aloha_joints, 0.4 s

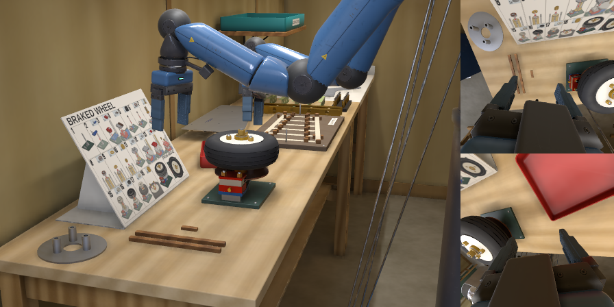R joints 19 14 92 20 -113 -3, 489 -285 160, -3 34 -94, -18 -93 -33, 88. L joints -4 28 89 0 -113 -20, 602 184 251, 8 0 -100, -39 -92 -3, 78. Torso joints 818. Camera 179 1456 556, 21 -94 -28, -98 -21 -1
[-0.062, 0.496, 1.556, -0.002, -1.971, -0.345, 0.83, 0.338, 0.242, 1.606, 0.345, -1.972, -0.046, 0.94, 0.818]

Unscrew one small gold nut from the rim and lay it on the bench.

[-0.190, 0.432, 1.656, 0.003, -1.969, -0.968, 0.20, 0.657, 0.061, 1.541, 1.008, -1.968, 0.004, 0.94, 0.818]
